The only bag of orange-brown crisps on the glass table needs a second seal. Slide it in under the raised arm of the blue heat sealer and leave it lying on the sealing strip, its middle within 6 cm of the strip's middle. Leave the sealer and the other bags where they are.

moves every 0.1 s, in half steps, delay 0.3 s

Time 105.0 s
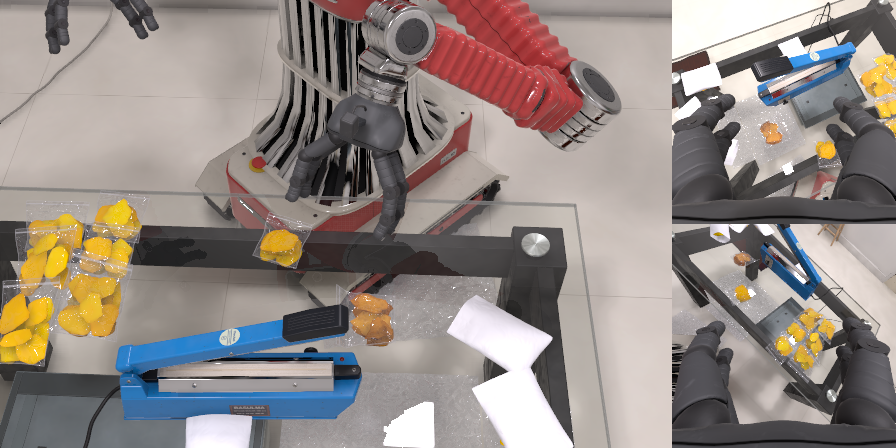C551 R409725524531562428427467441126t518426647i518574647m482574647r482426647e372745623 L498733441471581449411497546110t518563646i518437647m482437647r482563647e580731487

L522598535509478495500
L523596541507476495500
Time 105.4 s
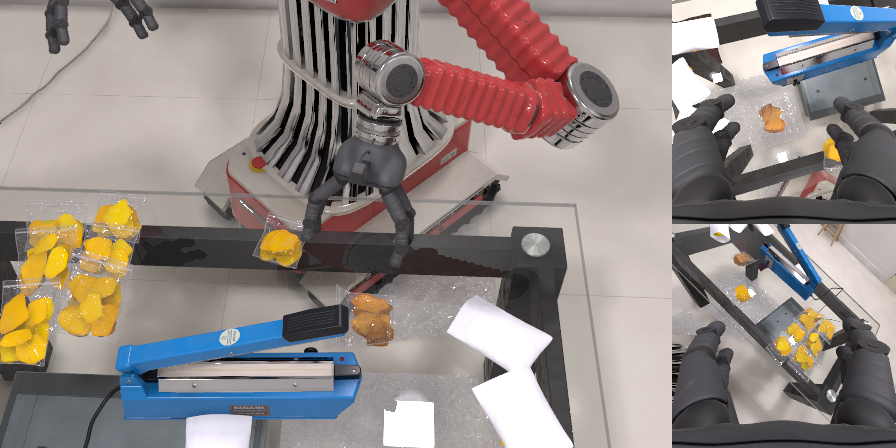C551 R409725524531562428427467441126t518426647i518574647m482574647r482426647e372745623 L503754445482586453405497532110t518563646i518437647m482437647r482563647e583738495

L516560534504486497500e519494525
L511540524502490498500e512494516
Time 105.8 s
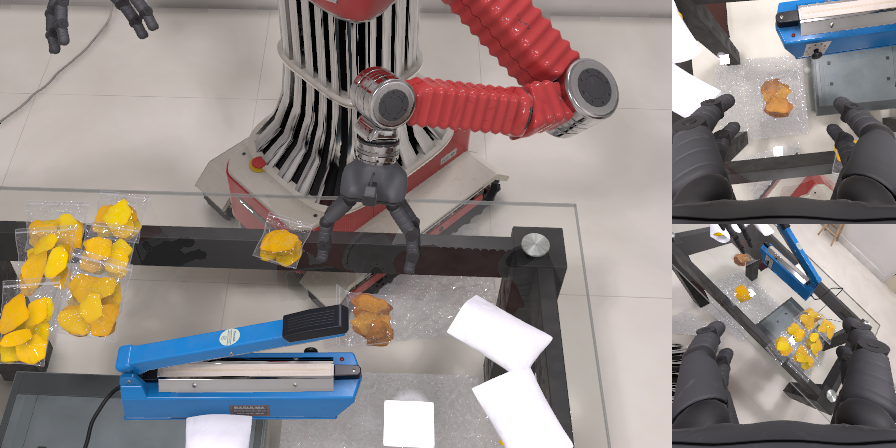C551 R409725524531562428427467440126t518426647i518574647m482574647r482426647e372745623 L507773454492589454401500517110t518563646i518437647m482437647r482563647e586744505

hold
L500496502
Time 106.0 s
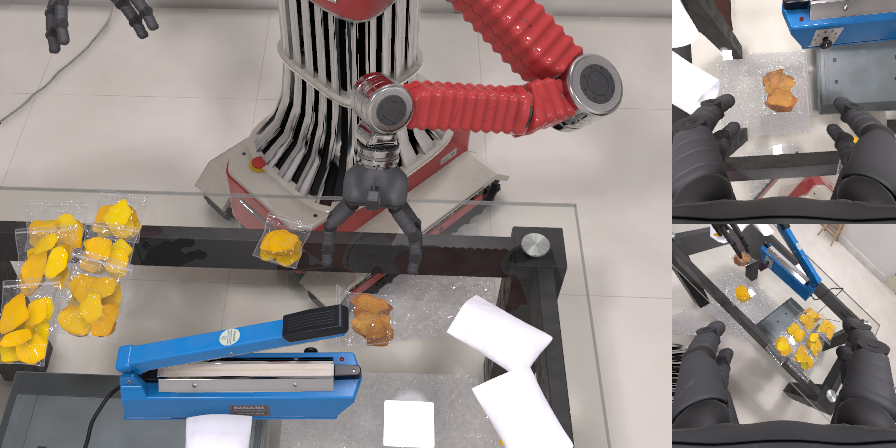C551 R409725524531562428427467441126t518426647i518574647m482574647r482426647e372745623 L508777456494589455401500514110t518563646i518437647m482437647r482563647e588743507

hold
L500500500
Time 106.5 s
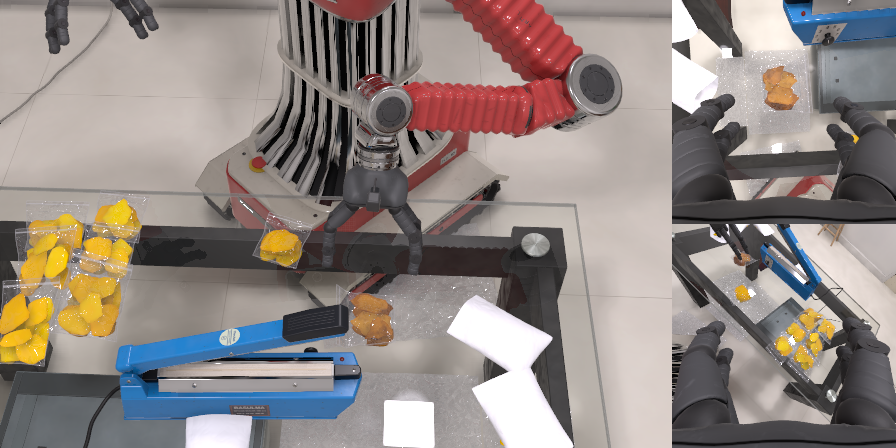C551 R409725524531562428427467441126t518426647i518574647m482574647r482426647e372745623 L508777456494589455401500513110t518563646i518437647m482437647r482563647e588744507

L497550475512508499500
L498548480508506499500
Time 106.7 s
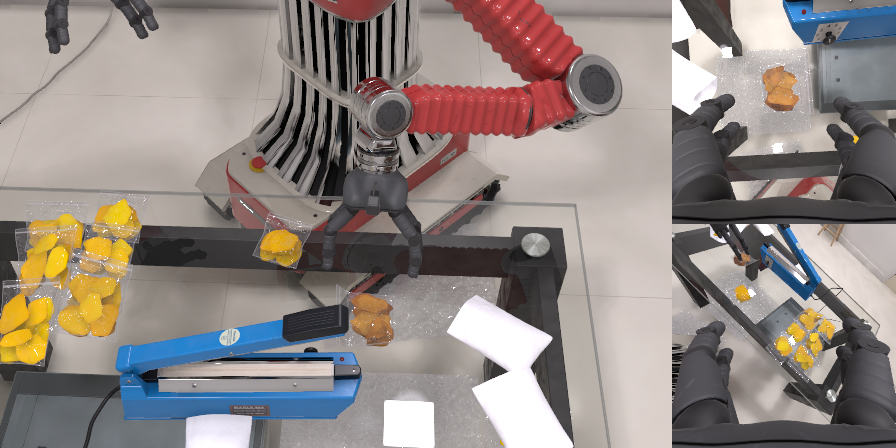C551 R409725524531562428427467441126t518426647i518574647m482574647r482426647e372745623 L508779455494590456401500514110t518563646i518437647m482437647r482563647e588744507

L499538490
L500532496502500500500
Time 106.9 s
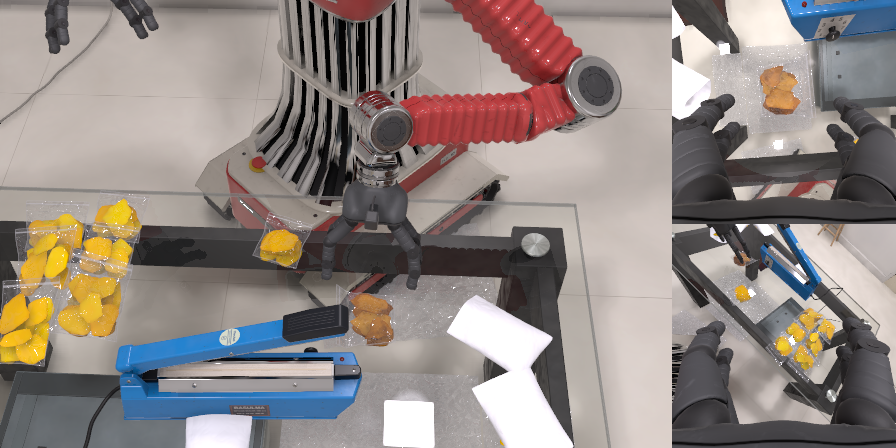C551 R409725524531562428427467441126t518426647i518574647m482574647r482426647e372745623 L508783453494591460401500516110t518563646i518437647m482437647r482563647e587743506

L500532498
L500528498
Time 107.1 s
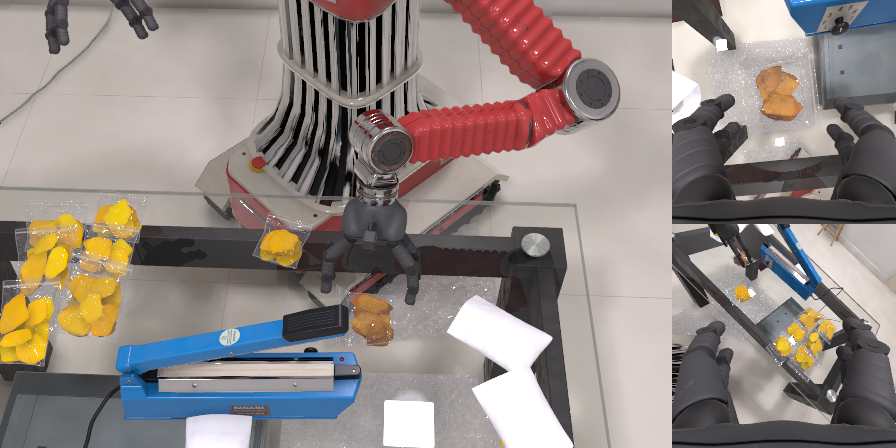C551 R409725524531562428427467441126t518426647i518574647m482574647r482426647e372745623 L508788451493592463402500518110t518563646i518437647m482437647r482563647e587743505

L500522500
L502510502
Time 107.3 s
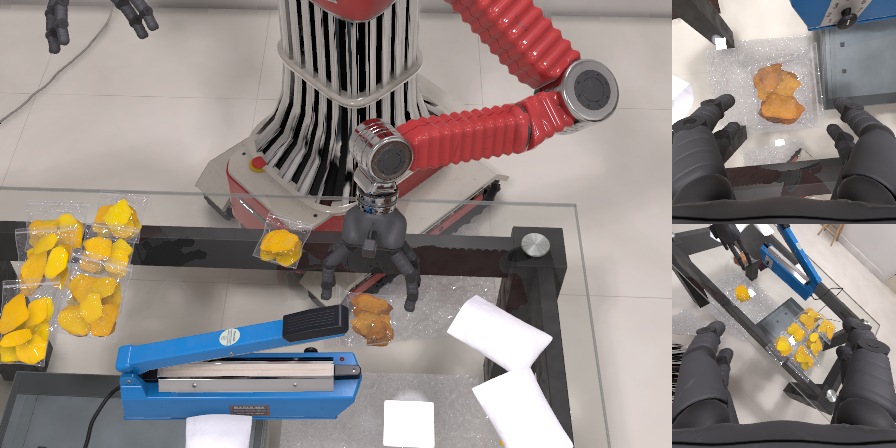C551 R409725524531562428427467441126t518426647i518574647m482574647r482426647e372745623 L508792450493593463402500518110t518563646i518437647m482437647r482563647e586744505

hold
hold
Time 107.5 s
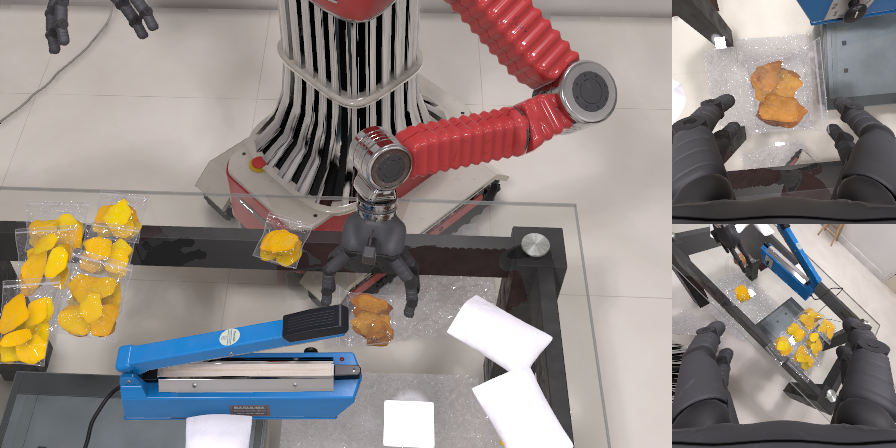C551 R409725524531562428427467441126t518426647i518574647m482574647r482426647e372745623 L507795450493593463402500518110t518563646i518437647m482437647r482563647e586745506

hold
L500498500
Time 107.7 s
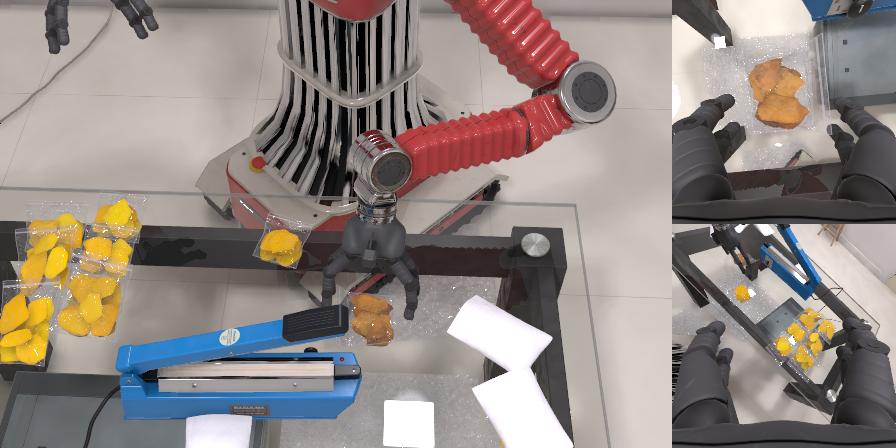C551 R409725524531562428427467441126t518426647i518574647m482574647r482426647e372745623 L508796450493593463402500518110t518563646i518437647m482437647r482563647e586745506

Lt500498500
Lt500493500i500504500m500504500r500496500
Lt500490500i500507500m500507500r500493500
Lt500489500i500510500m500510500r500490500
Li500511500m500511500r500489500
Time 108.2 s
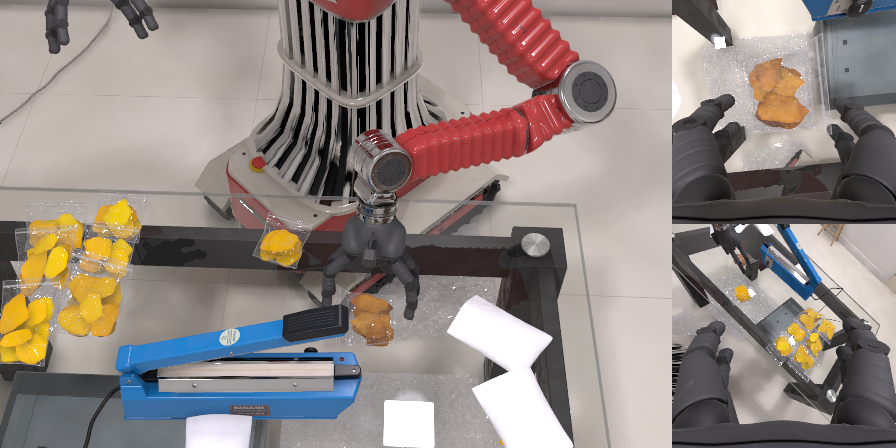C551 R409725524531562428427467441126t518426647i518574647m482574647r482426647e372745623 L508797450493593463402500518110t518563646i518437647m482437647r482563647e586745506

Lt500495500i500512500m500512500r500488500
Lt500497500i500512500m500512500r500488500
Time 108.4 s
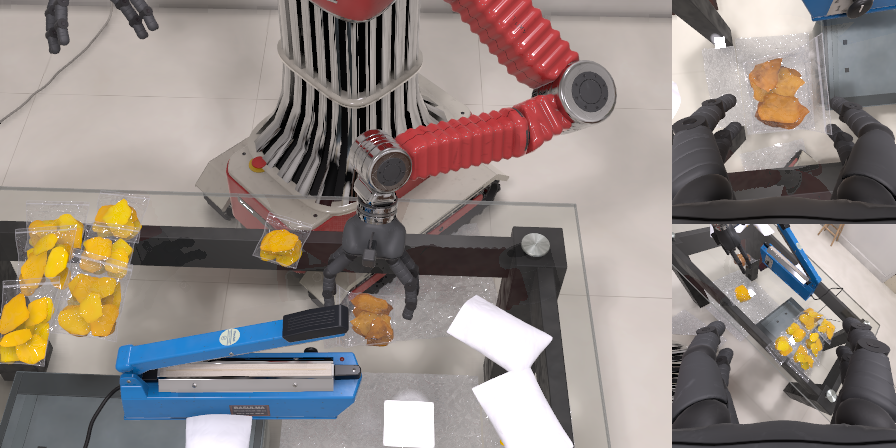C551 R409725524531562428427467441126t518426647i518574647m482574647r482426647e372745623 L508796450493593463402500518100t518557646i518440647m482440647r482560647e586745506

Lt500496500i500512500m500512500r500488500
Lt500494500i500511500m500512500r500488500
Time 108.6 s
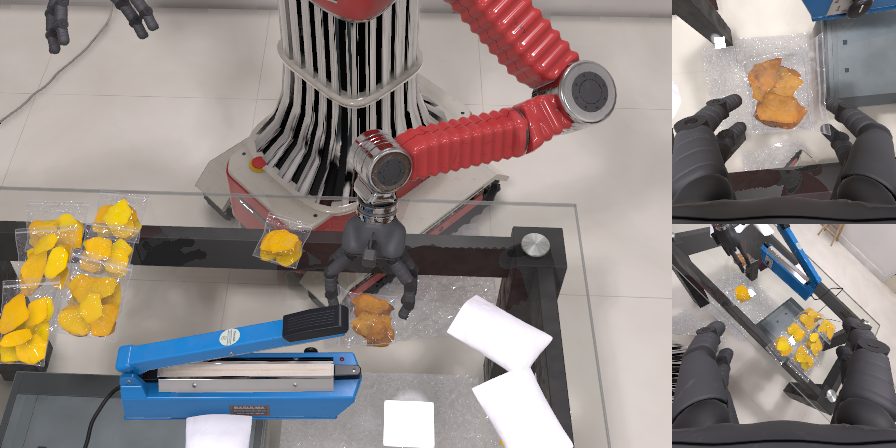C551 R409725524531562428427467441126t518426647i518574647m482574647r482426647e372745623 L508796450493593463402500518088t518551646i518447647m482447647r482553647e586745506

Lt500492500i500511500m500512500r500488500
Lt500491500i500512500m500512500r500488500
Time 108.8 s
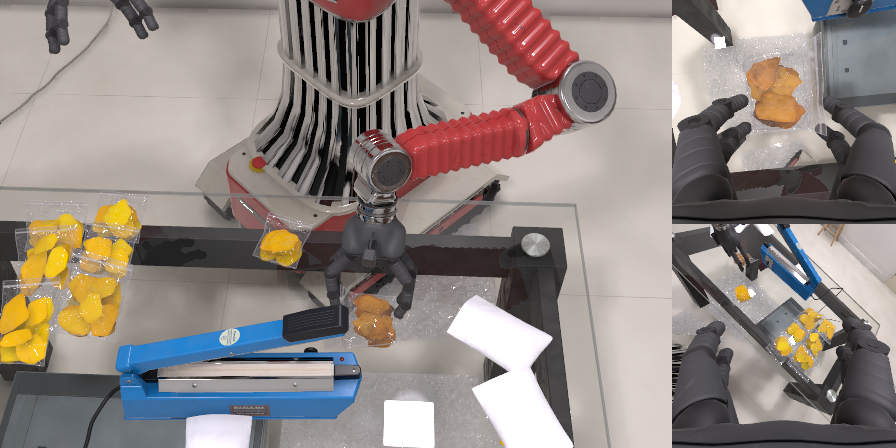C551 R409725524531562428427467441126t518426647i518574647m482574647r482426647e372745623 L508796450493593463402500518079t518549646i518454647m482454647r482546647e586745506

Lt500491500i500511500m500511500r500489500
Lt500490500i500505500m500505500r500495500
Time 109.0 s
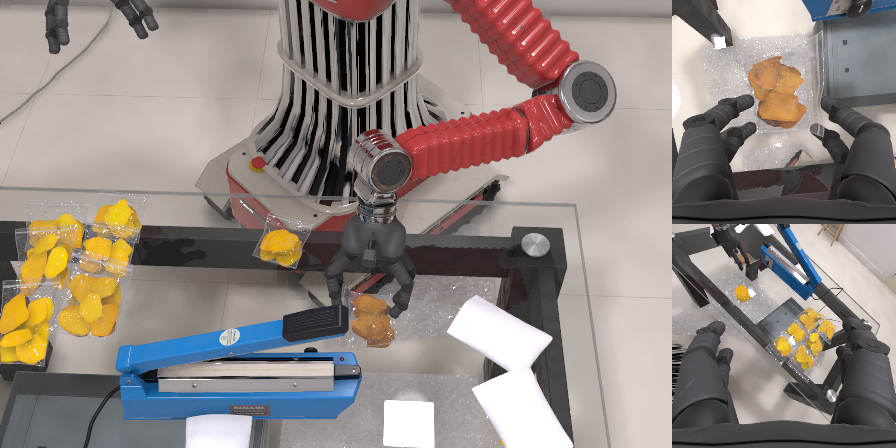C551 R409725524531562428427467441126t518426647i518574647m482574647r482426647e372745623 L508796450493593463402500518069t518546646i518460647m482460647r482540647e586745506

Lt500489500i500505500m500505500r500495500
Lt500499500i500503499m500503499r500497499
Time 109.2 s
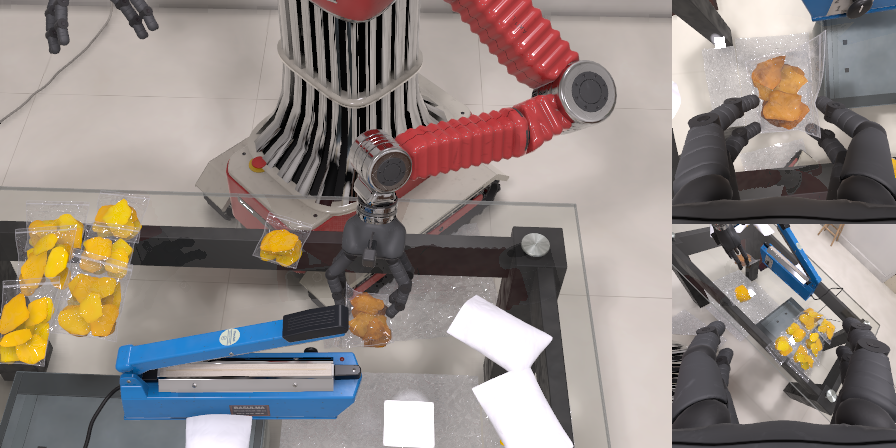C551 R409725524531562428427467441126t518426647i518574647m482574647r482426647e372745623 L508796450493593463402500518058t518541646i518466647m482466647r482534647e586745506

Lt500497499i500510498m500511498r500490498
Lt500493498i500516496m500516496r500484496
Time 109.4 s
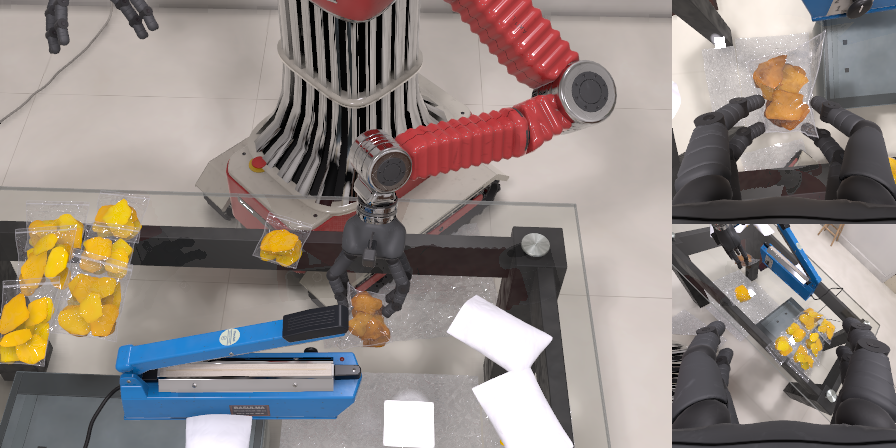C551 R409725524531562428427467441126t518426647i518574647m482574647r482426647e372745623 L508796450493593463402500518049t518536647i518471647m482470647r482529647e586745506

Lt500490498i500516496m500516496r500484496
Lt500491499i500512497m500513497r500488497
